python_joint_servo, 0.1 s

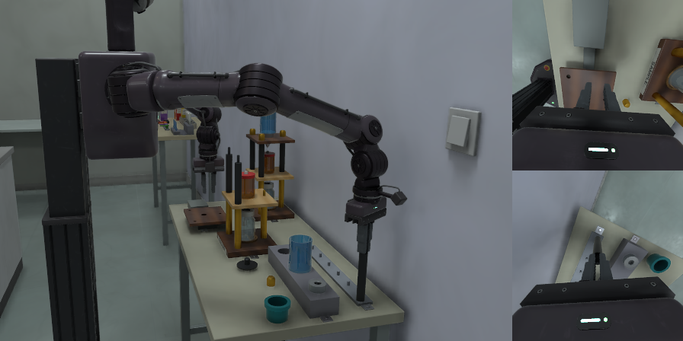R joints 96 36 -126 55 -65 22 -8, 600 -377 150, 0 0 -100, -86 -51 0, 7. L joints 97 80 -124 120 -65 -12 37, 342 346 113, 1 0 -100, 100 1 1, 22. Torso joints 757. Base. Camera 56 -1367 602, 26 94 -23, 97 -26 1
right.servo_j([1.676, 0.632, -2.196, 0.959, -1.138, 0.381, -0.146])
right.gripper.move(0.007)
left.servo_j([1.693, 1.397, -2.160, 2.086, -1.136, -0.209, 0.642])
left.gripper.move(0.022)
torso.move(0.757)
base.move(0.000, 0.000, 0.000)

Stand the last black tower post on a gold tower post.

right.servo_j([1.687, 0.633, -2.196, 0.961, -1.148, 0.384, -0.149])
right.gripper.move(0.000)
